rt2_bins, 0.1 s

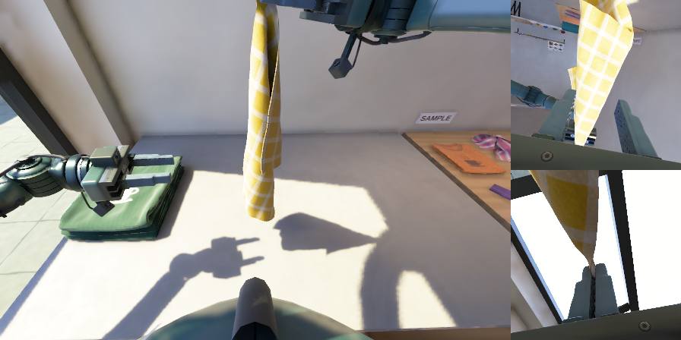R 462 -18 1344, -22 97 10, -97 -22 0, 2. L 412 180 1080, 21 -97 -10, 98 21 0, 46. Base. Head 0 41. Camera 113 0 1339, 75 0 -66, 0 -100 0

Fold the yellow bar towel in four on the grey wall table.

0 132 130 128 129 128 122 248 126 126 129 127 128 136 149 128 128 128 128 128
